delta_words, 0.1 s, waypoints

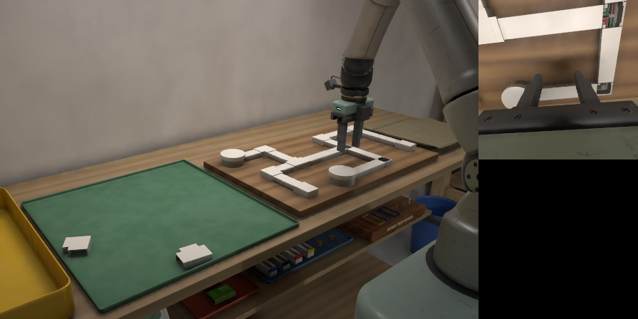R 291 391 1103, -1 100 1, 79 0 61, 49. Camera 477, 0 37 93, 100 -1 0

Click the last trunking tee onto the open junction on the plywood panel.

R left 52 up 1 near 53 ccw 1
